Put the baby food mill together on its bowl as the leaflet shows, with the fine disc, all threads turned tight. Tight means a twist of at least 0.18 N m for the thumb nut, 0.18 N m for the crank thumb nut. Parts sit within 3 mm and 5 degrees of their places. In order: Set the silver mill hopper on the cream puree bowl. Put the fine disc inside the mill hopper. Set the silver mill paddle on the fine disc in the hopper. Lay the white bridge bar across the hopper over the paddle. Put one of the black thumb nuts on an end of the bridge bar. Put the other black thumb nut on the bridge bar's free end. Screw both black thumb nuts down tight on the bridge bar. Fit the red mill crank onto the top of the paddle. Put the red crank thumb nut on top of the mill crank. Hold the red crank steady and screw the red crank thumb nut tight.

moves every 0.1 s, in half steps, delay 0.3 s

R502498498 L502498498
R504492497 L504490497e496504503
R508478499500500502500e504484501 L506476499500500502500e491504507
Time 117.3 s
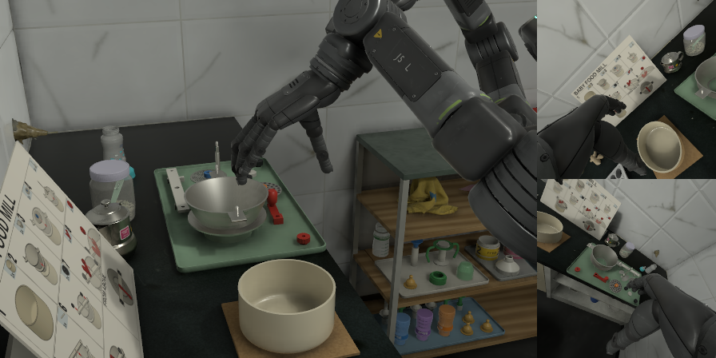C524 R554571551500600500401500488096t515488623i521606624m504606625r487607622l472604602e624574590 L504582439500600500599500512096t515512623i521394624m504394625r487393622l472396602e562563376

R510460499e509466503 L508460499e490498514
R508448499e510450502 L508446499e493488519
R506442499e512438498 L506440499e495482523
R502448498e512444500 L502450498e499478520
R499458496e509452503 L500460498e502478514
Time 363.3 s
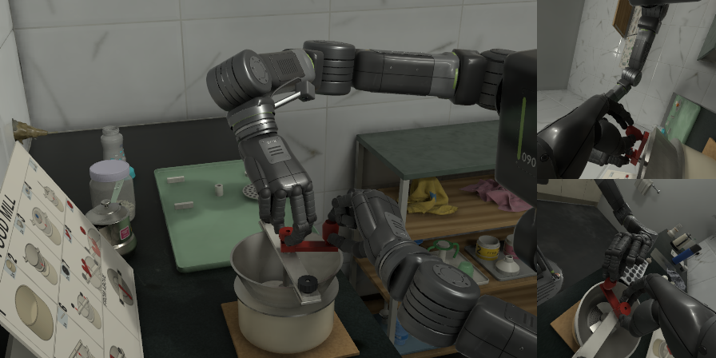C524 R505605437500600501551500414017t511531623i524562624m506564625r490543556l478541551e526567523 L523603435439544566478571433015t514469625i524439625m507438626r490460565l479461559e611616353

R502498500500510500500 Lm500500501
R500498502500510500500t511523491m500490495
R500496502500510500500
R500498502500510500500 Lt502497499
R502498502500510500500
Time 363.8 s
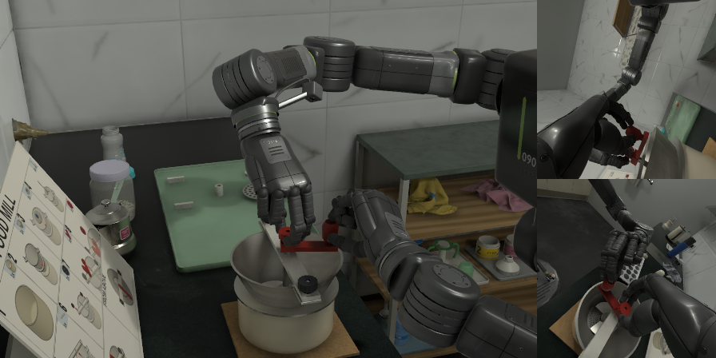C524 R505605437500600501544501410017t513531623i524562624m506564625r490543556l478541551e526566525 L523603435439544566478571433015t514468625i524439625m507438625r490460565l479461559e611616353

R502496500500510500500 Lt503497499m500501499
R500496500498510500500
R500498502498510502500
R502498502500512502500
R500496502500512500500
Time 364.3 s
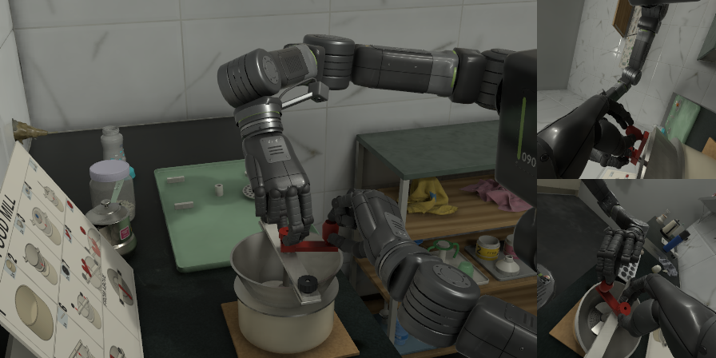C524 R505605437501600501536501407017t514531623i524562624m507564624r490543556l478541551e526566527 L523603435439544566478571433014t515468625i524439625m506438625r490460565l479461559e611616353

R500496500500510500500
R500498500500510500500t511523491m499489496e502486504
R500498502500510500500e502488506
R500496502500512502500
R502498502500512502500
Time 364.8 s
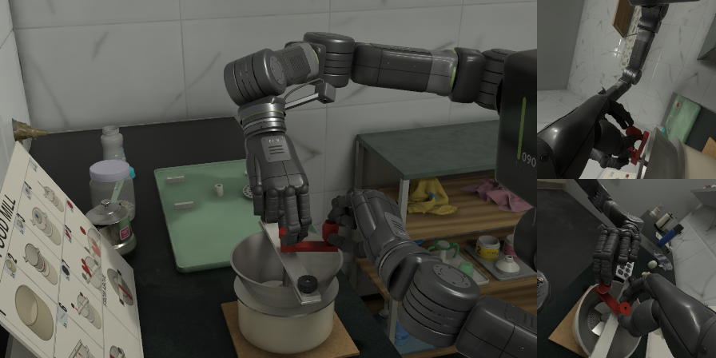C524 R505605437500600501528501404017t514531623i524562624m507564624r490543556l478541551e526565529 L523603435439544566478571433014t515468624i524439625m506439625r490460565l479461559e611616353

R500496500500510500500 Lm500500501
hold
hold
Li500499500
hold
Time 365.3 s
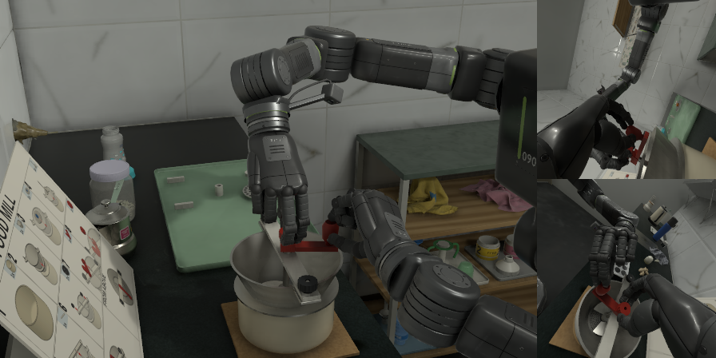C524 R505605437501600501519501402017t515531624i524562624m506564624r490543556l478541551e526563531 L523603435439544566478571433015t515468624i524439625m507438626r490460565l479461559e611615353

Lm500501499
Lt503496499
Rt508518494i498494499m499492497 Li500501500
Rt503506498i499498499m500497499
Rt500499500i500501500m500501500 Lm499501500
R500498502t500499500 Lt502496499
Rt501499500i500502500m500502500
Rt501499500i500502500m500503500
Rt501495500i500505500m500505500r500499501l500499501 Lt500499500m501500500
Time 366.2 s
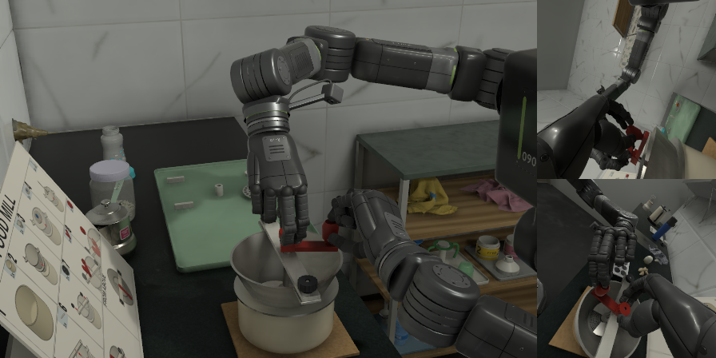C524 R505605437501600501519501402019t515529624i524563624m506564624r490543556l478541551e526563531 L523603435439544566478571433014t516467624i524438626m506439625r490460565l479461559e611615353

Rt501494500i500506500r500497503
Rt500496501i499504501m500502501r500498506l500499504 Lt499500500
Rm500501501r500499504 Lt499501500m500500499
Rr500500503l501499506 Lt499502500
Rr500501504
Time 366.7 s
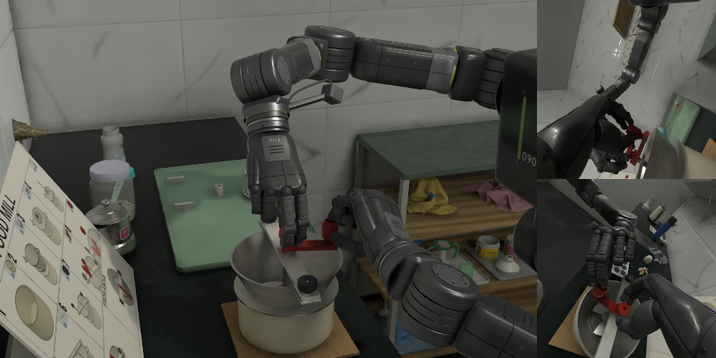C524 R505605437501600501519501402028t515525624i524568625m506569624r490542556l478541551e526563531 L523603435439544566478571433012t517465624i524438626m506439626r490460565l479461559e611616353

Rl501499504
Rr500500503l500500502 Lm500500501
Rl500500501
R502498502500506500500
R502498502500526500500r500500501
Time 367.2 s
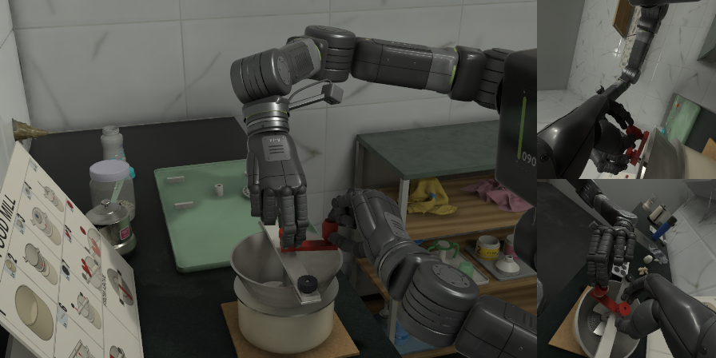C524 R505605437500600501519501402033t515522625i523570626m506571625r490541564l479539559e526563531 L523603435439544566478571433014t516467624i524439626m506438625r490460565l479461559e611616353

R502498502500550502500e508464526
R502496502500568502500e514438526 Le500500500
R502496504498578500500
R502498502498580500500
R502498500500580500500e524428480
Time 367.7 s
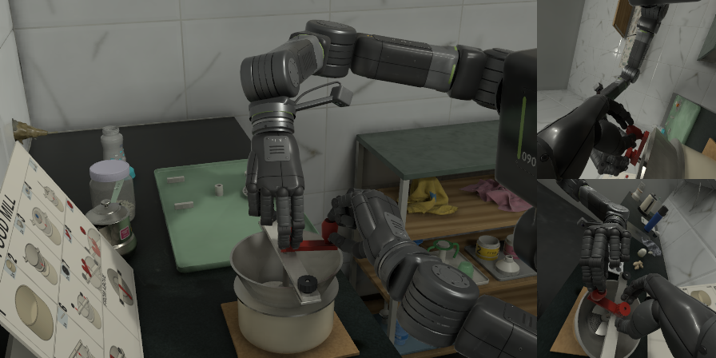C524 R505605437500600501500501400033t515522625i523570626m506571625r490540566l479539560e527559534 L523603435439544566478571433014t516467624i524439626m506438626r490460565l479461559e611616353

R502496500500582500500
R502496500500590500500 L502500500
R502498500500596500500e526450432 L502500502
R502498502500602500500
R500498502500606500500e529470406
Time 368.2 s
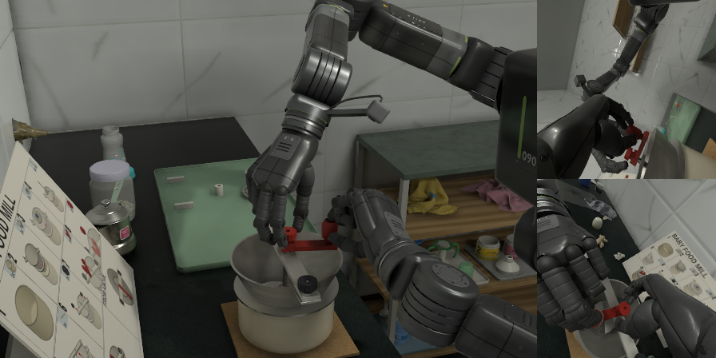C524 R505605437501600501434501425033t515522625i523570626m506571625r490540566l479539560e533541532 L523603435439544566478571433014t516467624i524439625m506438626r490460565l479461559e611615353

R500498502500606500500
R502498500500606500500 Lm500501499
R504498500500608500500e503544410
R504498502502606500500e485582424 L500500504
R504500504500592498500e480594436 Lm500501500
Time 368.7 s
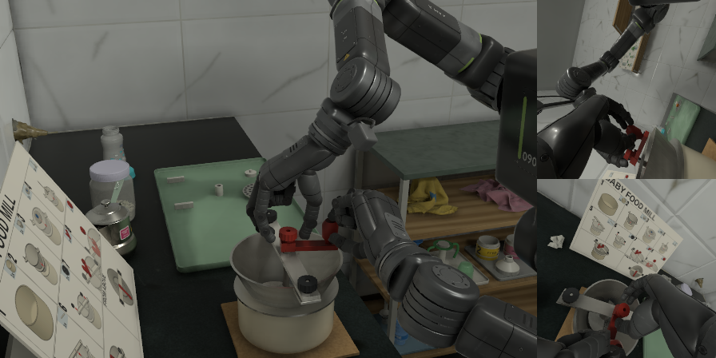C524 R505605437501600499400501507033t515522625i523570626m506571625r490540566l479539560e539532511 L523603435439544566478571433014t516467624i524439626m506438626r490460565l479461559e611616353

R504502504500574496500e486588450
R506502504500554496500 Lm500502499
R506502504500538498500 Lm500503499
R504498502500522498500
hold
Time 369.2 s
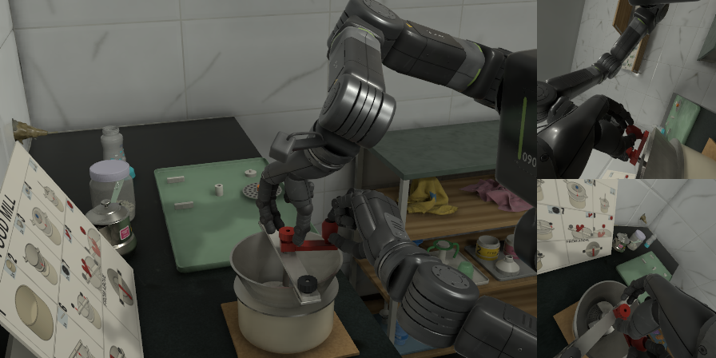C524 R505604437499600499440500580033t515522625i523570626m506571625r490540566l479539560e537549493 L523603435439544566478571433014t516467624i524438626m506437626r490460565l479461559e611616353

hold
R502500504500500500500 L500500502
hold
R502498502t500506500i500495500m500496500
R502498502500502500500t500507500i500494500m500495500 Lm500503499
R502498502500504500500t500506500i500494500m500495500
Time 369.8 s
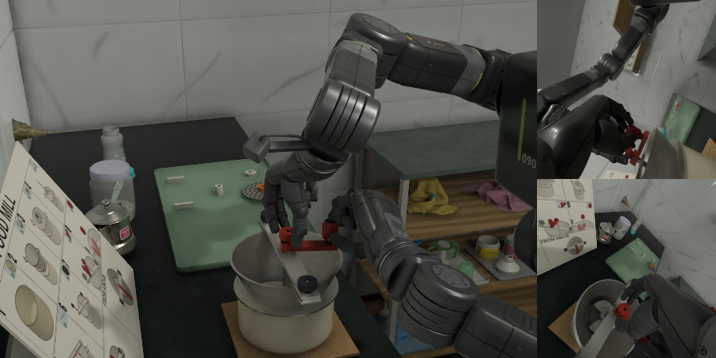C524 R505605437500600499456501590033t515522625i523570626m506571625r490540566l479539560e538553490 L523603435439544566478571433014t516467624i524439625m506438625r490460565l479461559e611616353

Rt500506500i500494500m500495500
Rt500502500i500498500m500497500 Li500501499
Rt501509497i500496498m500497498r500500499l500500499
Rt501516494i499493497m500495497r500500497l501500497
Rt501518494i499492497m500494497
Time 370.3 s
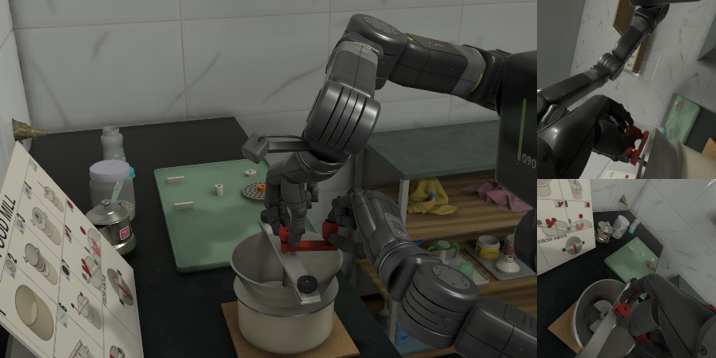C524 R505605437500600499457500590020t515529625i524564626m506564626r490540566l479539560e538553489 L523603435439544566478571433014t516467624i524439625m506438625r490460565l479461559e611616353

R500498504500492500500t501518494i498491497m500493497r500500497l501501497
R500498504500466500500i498490497r500500497l501500498 Li500501500m500504499
R500496504500438500500t501519494m500492497r500500497l500500498e478492546
R500496504500412500500t501521493i499489497r500500497l500500498e476478568 Lt499501501i500501501
R500496502500394500500t500521493r500500497l500500498 Li500500501
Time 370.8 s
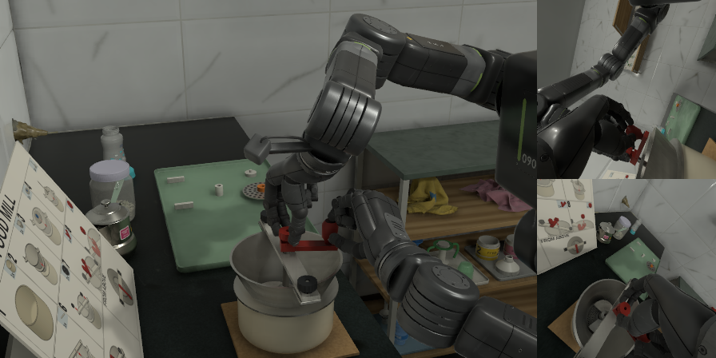C524 R505605437500600500453500588018t516530624i524563625m506563624r490540562l479540556e538553489 L523603435439543566478571433014t516467624i524439625m506438625r490460565l479461559e611616353

R502496502500388500500l500501498 Li500499500m500499500
R504498502498388500500r500501498l500501498
R502496502498386500500 Lm500497501
R502496502500386500500 L502498502
R502496502500388500500t503520493m499491497r499501499l500501499e487530590
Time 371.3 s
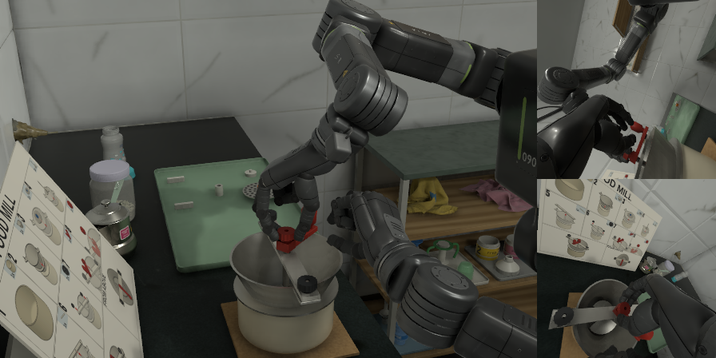C524 R505605437500600501402500521017t514531624i524563625m507564625r490540558l479540553e532549508 L523604435439544566478571433013t515468625i524439625m506441625r490460565l479461559e611616353

R502498502498394498500
R502496502498402498500
R500500502498408498500t504520493r500501499
R500498502498408498500
R500498502498410498500e494538498 L502498502
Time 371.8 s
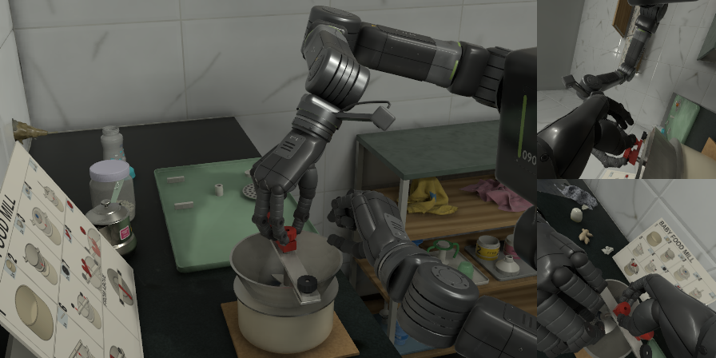C524 R505605437500600501430501429017t514531624i524563625m506564625r490542557l478542551e528555532 L523604435439544566478571433015t515468625i524439625m506439625r490460565l479461559e611615354

R500496502498410500500
R502496502500404500500
R502498502500398500500e496530428 L502498502
R502498500500392500500 L502500502
R502498500500392500500
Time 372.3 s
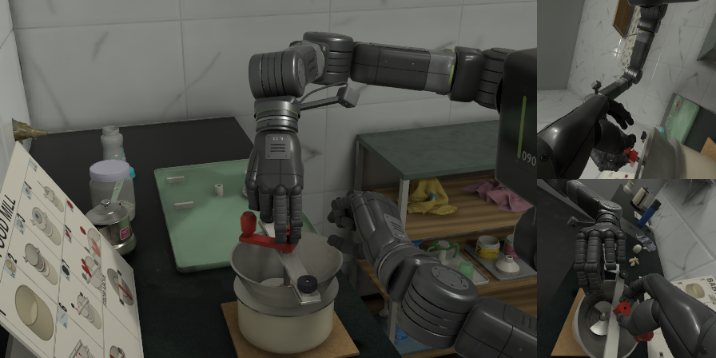C524 R505605437500600501497501400017t516531624i524563625m506563625r490542556l478542551e526566534 L523604435439544566478571433015t515468625i524439625m506439625r490460565l479461559e611616354

R504498500500406500500
R504496502500426500500
R504496504500446502500 L502498502
R504496504500464502500e518480446
R502498504502480502500
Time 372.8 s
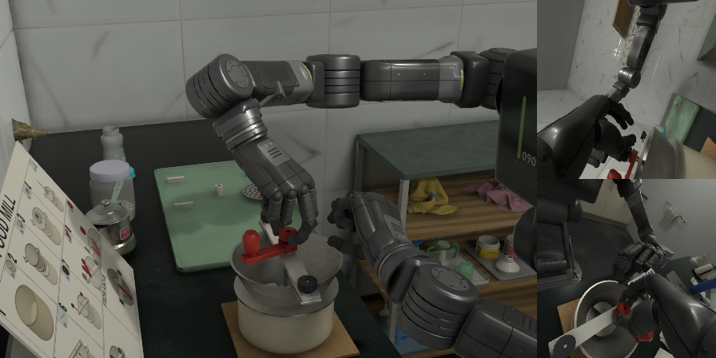C524 R505605437501600500582500442017t516531624i524563625m506563625r490542556l478542551e527570510 L523604435439544566478571433015t515468625i524439625m506439625r490460565l479461559e611616354

hold
hold
hold
R502496504500502502500t501511497i498494498m500495498
R502498502500504500500t500501500i500499500m500499500
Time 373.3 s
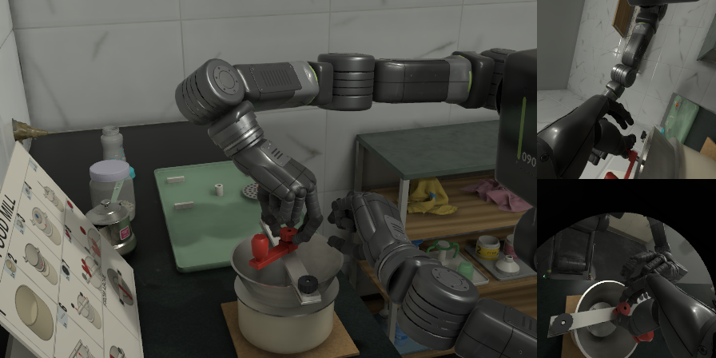C524 R505605437500600500593500463017t516531624i524563625m506563625r490542556l478542551e531567498 L523604435439544566478571433015t515468625i524439625m506439625r490460565l479461559e611616353

R502498504500504500500t500499500i500501500m500501500
R502498502500506500500t500499500i500502500m500502500
R502498504500528500500t500499500i500502500m500502500e486496542
R502498502500558500500t500498500i500503500m500503500
R500498506500586502500t500494500i500506500m500505500r500498502l500499501
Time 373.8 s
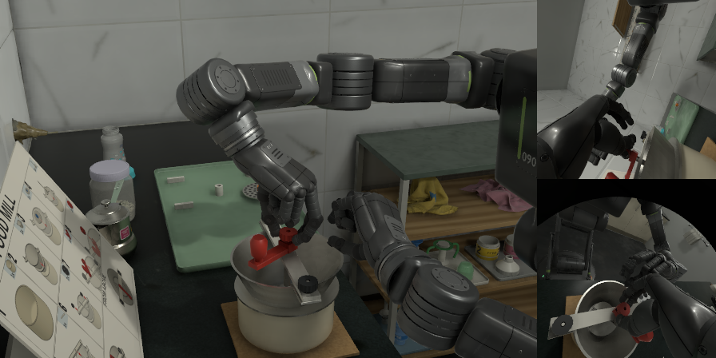C524 R505605437500600500592500462020t516529624i524564626m506564625r490542556l478542551e531567499 L523604435439544566478571433015t515468625i524439625m506439625r490460565l479461559e611616353

R500498506498604500500m500505500r500498506l500498505e479500624 L502496504
R502496504498610500500l500499504
R502496502498606500500l500499503 L502494502
R502496500498598500500r500500502l500500502e508454566
R502498500498590500500r500500502
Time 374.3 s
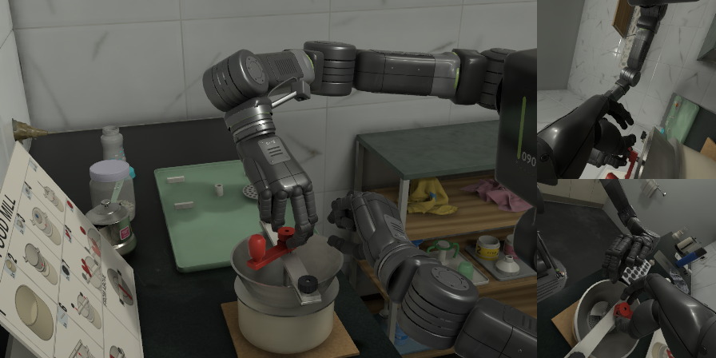C524 R505605437500600502548501412033t516523625i524571626m506570625r490540560l478540554e526567520 L523604435439544566478571433015t515468625i524439625m506439625r490460565l479461559e611616353

R502498502498586502500r500500502l501500502
R502498502498586502500t499500500r500500502
R502496502498584500500r500500502l501500502e520432486 L502496502
R504498500498584500500r500500502e516448470
R502498500500592500500e504484456 L502494500
